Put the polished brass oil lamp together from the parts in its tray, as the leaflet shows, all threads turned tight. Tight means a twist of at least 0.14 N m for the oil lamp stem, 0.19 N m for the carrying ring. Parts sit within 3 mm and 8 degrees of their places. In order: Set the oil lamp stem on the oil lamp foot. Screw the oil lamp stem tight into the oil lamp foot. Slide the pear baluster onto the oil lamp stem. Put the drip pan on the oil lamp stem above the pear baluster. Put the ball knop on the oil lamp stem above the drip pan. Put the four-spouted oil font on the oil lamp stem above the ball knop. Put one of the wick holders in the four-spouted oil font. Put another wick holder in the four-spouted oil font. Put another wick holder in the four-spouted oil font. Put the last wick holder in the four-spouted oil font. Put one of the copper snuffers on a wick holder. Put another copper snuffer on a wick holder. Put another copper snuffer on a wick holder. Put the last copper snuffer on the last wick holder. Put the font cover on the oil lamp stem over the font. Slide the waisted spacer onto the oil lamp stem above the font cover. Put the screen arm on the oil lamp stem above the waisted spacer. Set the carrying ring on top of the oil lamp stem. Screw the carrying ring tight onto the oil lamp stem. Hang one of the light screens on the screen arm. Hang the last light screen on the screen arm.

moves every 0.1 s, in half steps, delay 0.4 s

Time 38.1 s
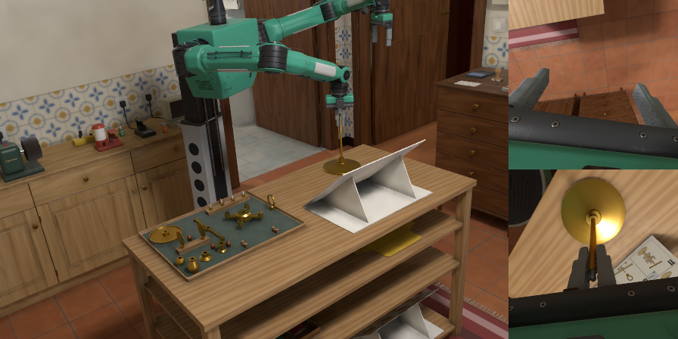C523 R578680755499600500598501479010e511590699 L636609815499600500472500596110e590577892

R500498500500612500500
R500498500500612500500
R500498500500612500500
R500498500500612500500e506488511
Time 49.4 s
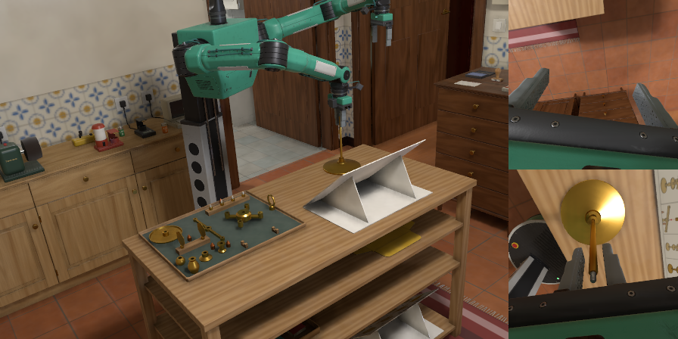C523 R578680755499600500552500415024e511588700 L636609815499600500472500596110e590576892

hold
hold
R494498499502500500476
hold
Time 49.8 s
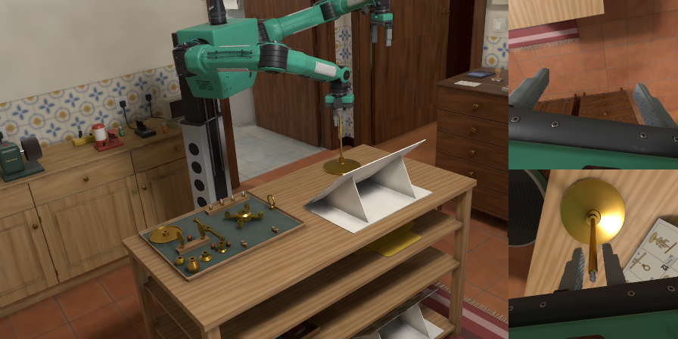C523 R578680755499600500594500465024e511589700 L636609815499600500472500596110e590576892

R496498499502500500500
R496498501
hold
R496498501502502500500
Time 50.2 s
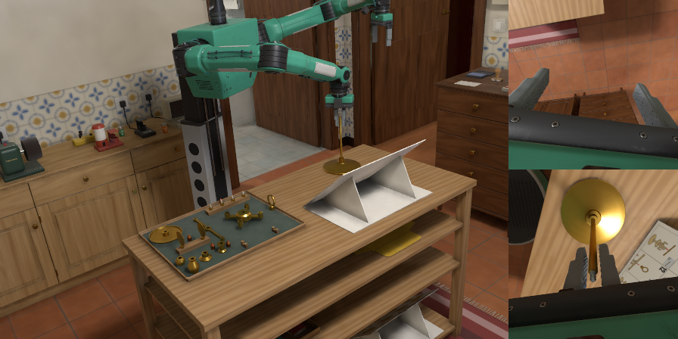C523 R577680755499600500594501466010e511590699 L636609815499600500472500596110e590576892

R496500501502516500500
R496500501502534500500
R496500501502564500500
R496500501502592500500e505494507
R496500501502604500500
R496500501502606500500
